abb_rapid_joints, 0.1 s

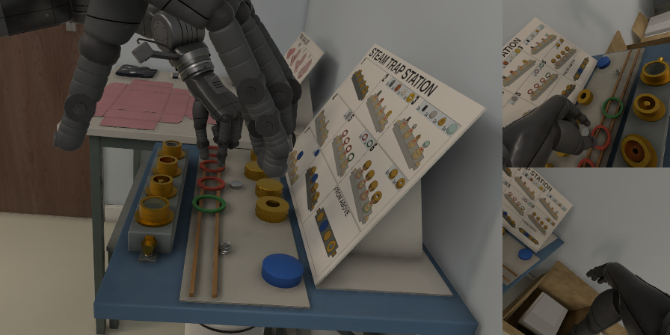R joints 106 60 -55 99 -101 104 -147, 473 -339 283, 0 0 -100, 100 0 0, 96, tips 15 -12 123, 21 106 124, 4 106 125, -13 107 122, -28 104 102. L joints 109 46 -102 101 89 -51 17, 535 134 70, 0 0 -100, -76 65 0, 10, tips 15 -30 127, 15 -66 128, 6 -44 74, -10 -40 66, -21 -39 59. Torso joints 246. Base. Camera 478 -603 386, 15 90 -41, 99 -12 11
T_ROB_R: MoveAbsJ [106.0,60.3,-54.6,99.0,-100.6,104.2,-146.5], vmax, fine, tool0;
T_ROB_R: g_MoveTo 96.0;
T_ROB_R: Set_thumb [15.0,-12.0,123.1];
T_ROB_R: Set_index [21.1,105.7,124.2];
T_ROB_R: Set_middle [4.0,106.3,125.3];
T_ROB_R: Set_ring [-12.5,106.7,121.6];
T_ROB_R: Set_little [-28.1,104.4,102.2];
T_ROB_L: MoveAbsJ [109.2,46.3,-101.8,101.2,89.4,-50.7,16.8], vmax, fine, tool0;
T_ROB_L: g_MoveTo 10.0;
T_ROB_L: Set_thumb [15.0,-30.0,126.7];
T_ROB_L: Set_index [15.4,-66.5,128.5];
T_ROB_L: Set_middle [6.0,-43.6,74.4];
T_ROB_L: Set_ring [-10.0,-40.2,65.6];
T_ROB_L: Set_little [-21.3,-38.8,59.4];
Set_torso [245.5];
Set_base [0.0,0.0,0.0];

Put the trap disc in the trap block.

T_ROB_L: g_MoveTo 61.8;
T_ROB_L: Set_thumb [16.0,8.0,124.7];
T_ROB_L: Set_index [15.4,-103.5,124.5];
T_ROB_L: Set_middle [5.7,-44.0,74.0];
T_ROB_L: Set_ring [-10.1,-40.2,65.8];
T_ROB_L: Set_little [-20.6,-38.8,59.4];
Set_base [0.1,0.0,0.0];
